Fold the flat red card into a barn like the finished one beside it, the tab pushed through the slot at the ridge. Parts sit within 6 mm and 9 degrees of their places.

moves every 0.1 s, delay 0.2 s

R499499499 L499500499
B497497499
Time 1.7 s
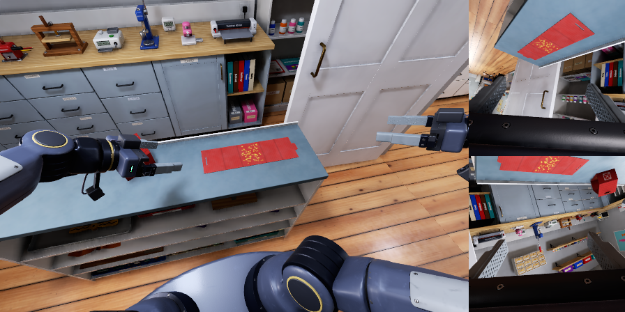C550 R590583342429543556432480430110e594554241 L455601335560562551429511570110e417534233

B488490496
R501500499 L501499499 B476481491
B465473487
B458466485
B453463484
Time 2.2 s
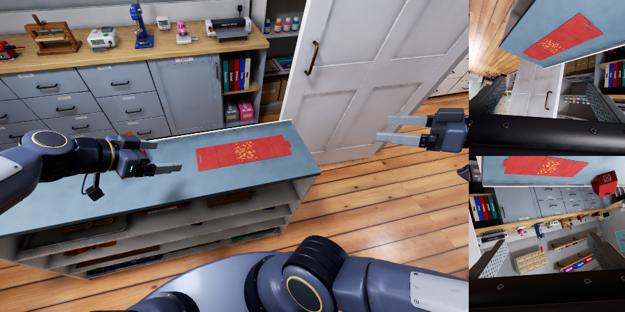C551 R591583342429543556432480430110e594554240 L456601335560562551430511570110e417534232

B453463483
B455464483
B463469486
R497499501 B470476489
B481485493
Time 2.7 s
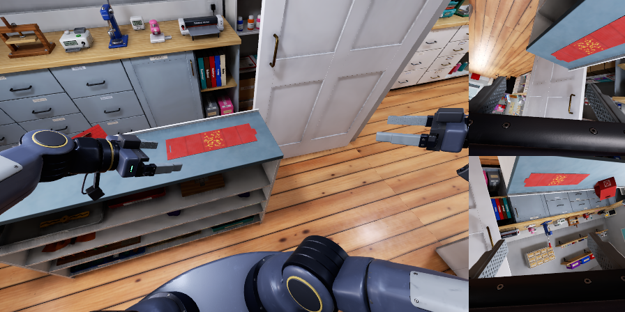C550 R590583342429543556432480430110e593554241 L455601335560562551429511570110e416534233

hold
hold
hold
hold
hold
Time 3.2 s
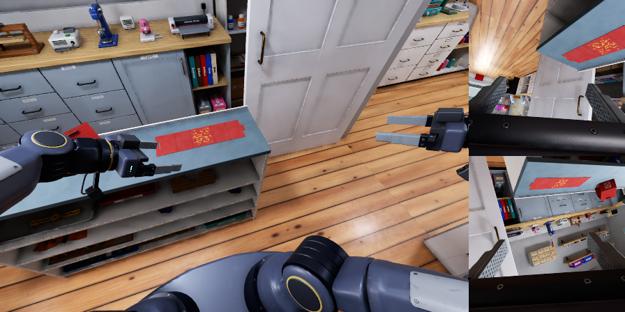C550 R590583342429543556432480430110e594554241 L455601335560562551429511570110e417534233

hold
hold
R498500501500501499460 L499500500500500500460
R491502509501503497460 L497501505501501502460
R482504518502506495460 L495502511502503504460
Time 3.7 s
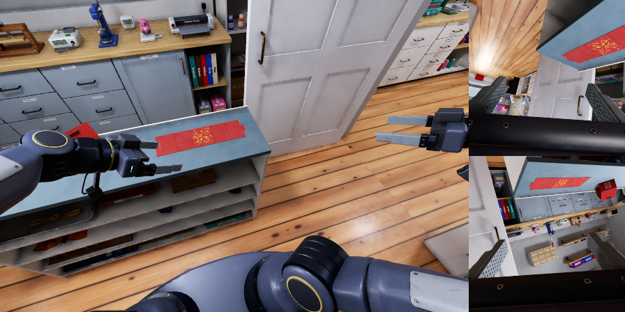C550 R590583343430543557431480430110e593554241 L455601335560562551429511570110e417534233

R473507527503508492500 L492504518503504505500
R467509533503510490460 L490505522503505506460
R464510535503511489460e486487507 L489506524503506507460
R464511535502510490465e488487511 L490507524504506507472
R465512533502508490500 L490507523504505507500
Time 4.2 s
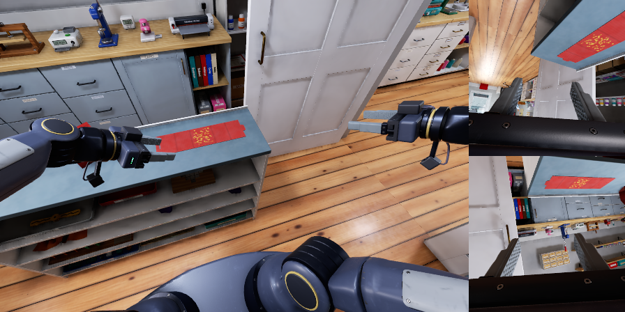C550 R576587357446550568420494441059e586548243 L452603345558565549435501576051e417534244

R465513533501507490500 L490507524504505507500
R465513533501506490500 L490507524503505506500
R464514533500505490500 L490507524503505506500
R464515532500503491500 L490508523504504506500
R464516532500501491500 L491508523504504506500
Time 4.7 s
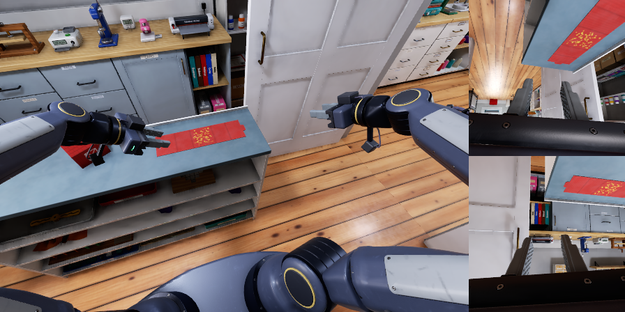C550 R558595375465557574414511451038e578539256 L447607358555569547443489582038e416536258

R465516531499500490500 L491509523503505507500
R465517531499499490500 L491509523503505507500
R465518530499497491500 L491510522504505506500
R464518530499495491500 L491510522504505506500
R464519529499493490500 L490510521503505506500
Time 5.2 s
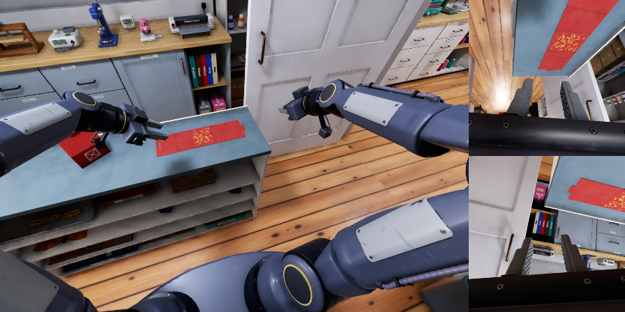C551 R539604393474564573417524449038e568534280 L442613370550572547453477585038e416540270

R465521529499491490500 L490511521503504506500
R465523529499489490500 L491512522504505507500
R467523528499488490500 L492513521504505507500
R468523526499486490500 L492513521504505507500
R471523524500485490500 L491514521503505507500
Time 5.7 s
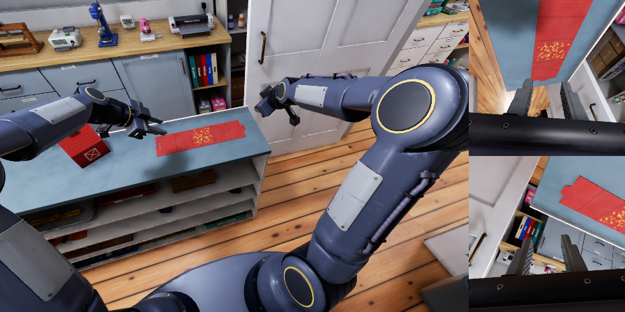C551 R520616409475570566433537435038e555538303 L437619382546575547465467588038e416546282

R475522520500484491500 L492514520503505507500
R477521518501483491500 L492515519504505507500
R481520516501484491500 L492517518504505507500
R482521514501483492500 L492518518504505507500
R484521513501483492500 L493518517504506507500
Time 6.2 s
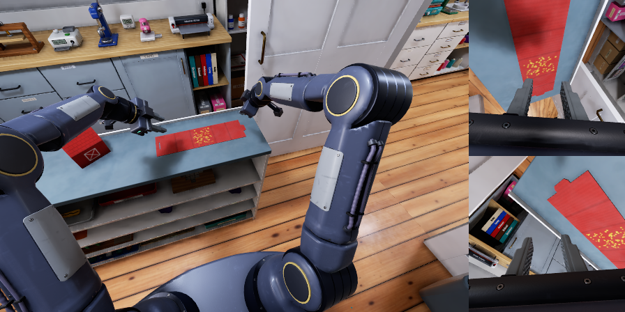C551 R507628420469575558462546420038e549548320 L433628393541578547478458588038e416554292

R487520511502483493500 L494519515504506507500
R488519509502483493500 L494520514504505507500
R491519508502483493500 L494520512504505507500
R492519506502483493500 L495521511504506507500
R494518505503484493500 L496521508503505507500
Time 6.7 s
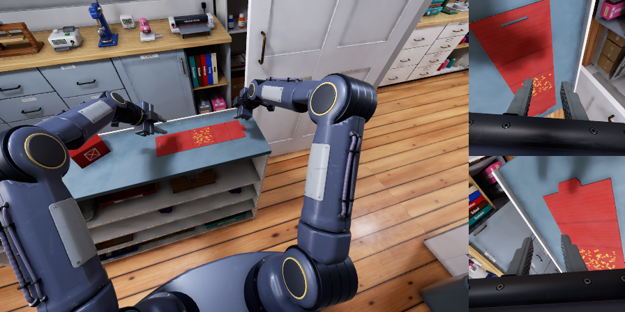C551 R500640426463579549496551414038e550559332 L429638402536580549493450586038e416563300

R496515503503487495500 L497518506503504506500
R498510501502490497500 L498512503502503504500
R500505499501495498500 L499506501501502502500
hold
R500499499500500500500
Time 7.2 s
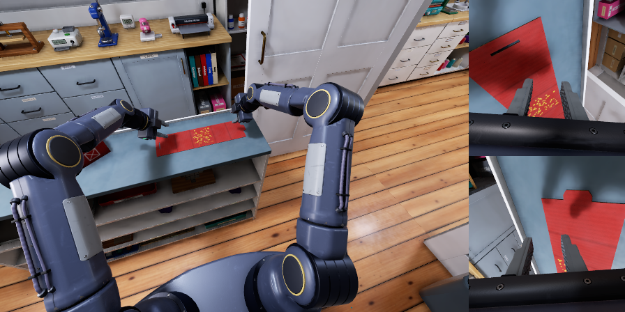C551 R498647428460580544518554418038e552566337 L428647405532581550504447585038e416568304

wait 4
L500499498
R499498498
hold
hold
hold
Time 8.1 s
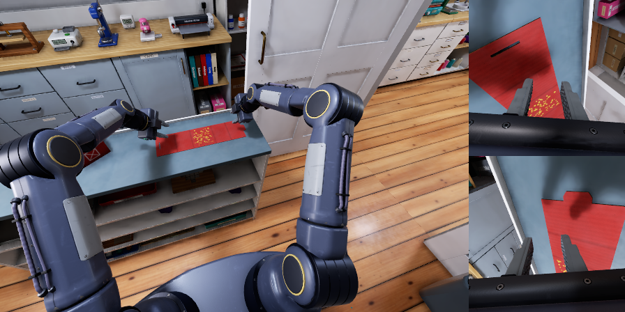C551 R498647428460580544518554418038e552566337 L428647405532581550504447584038e416567304

R500507500 L500506499
R500515500 L500514499
R500520501 L500519500
R500518500 L500518500
R500514500 L500514499501500500500
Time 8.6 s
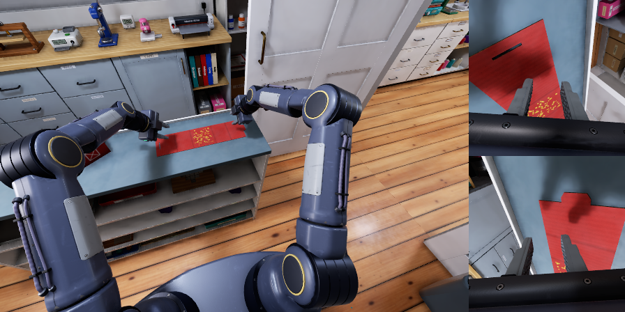C551 R498651428460581544518554418038e552569339 L428651405532581549504447585038e416570305

R501510498 L500511497
R502505493 L501505493
R504504485 L504503486
R508504474 L508503475
R511503465 L511503465
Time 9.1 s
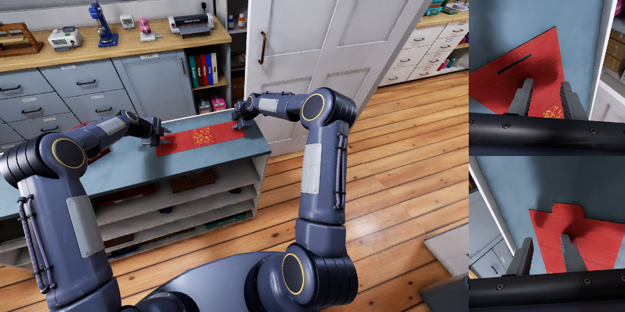C551 R498656427460580544518554418037e552569339 L428656404532580551504446584037e414570305

R513504460 L512503461499500500500
R513504458 L513503459
R513504459 L513503459
R513504460 L513503460
R512504462 L512503463
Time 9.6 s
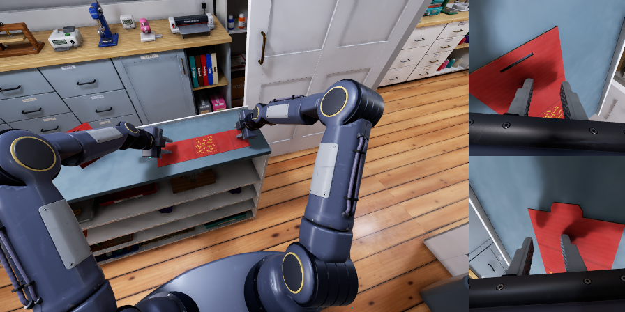C551 R503656410460580545518555418037e559559330 L433656387532580551504445584037e411559294

R510504467 L511504467
R508504474 L508503474
R505502481499499499500 L506502482
R503497489501497499500 L503497490501501500500
R502491493503495500487 L502490494504503501487
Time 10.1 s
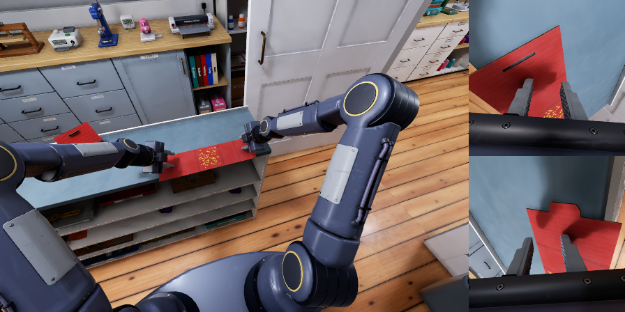C551 R508656395460580545518555418037e563553323 L438656372531580551504445584037e409553287

R503488492508492502500 L501487492509505502500
R505488487512490503500 L501488486513506502500
R508491481514489504500 L500493480515505502500
R508494479514489504500 L500495478515504501500
R510497479515491505500 L501498476516503501500
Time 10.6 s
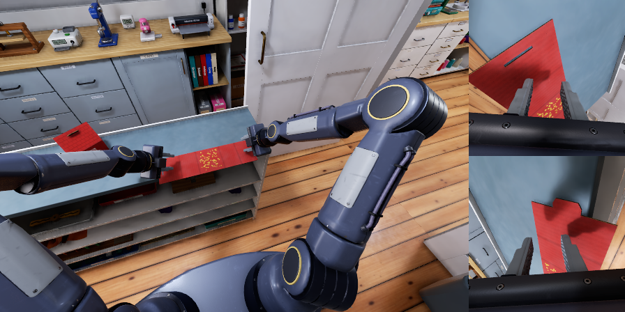C551 R510652390452573549526565429026e578556317 L439652366533573560511434574024e397555277

R509498480515493506500 L501498478518500500500
R509498480515496507500 L500498479518497499500
R508498481514499507500e536532485 L500497480517494499500
R508500482514501507500e528529488 L501499480516491499500
R507502483513503507500 L501501482515489499500
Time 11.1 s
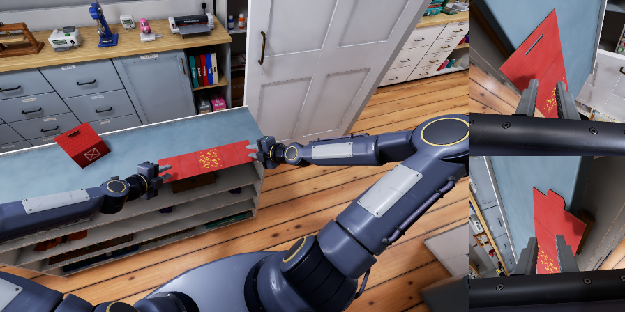C551 R515650379439552560527584453024e602571309 L439651355532552579512415551024e373577263

R507503485511505506500 L500503484514488499500
R506503487510507505500 L500504486513487499500
R505504489509507504500 L499504488512487500500
R504505491508507503500 L500504490509488500500
R502503495505505502500 L500503494505492500500
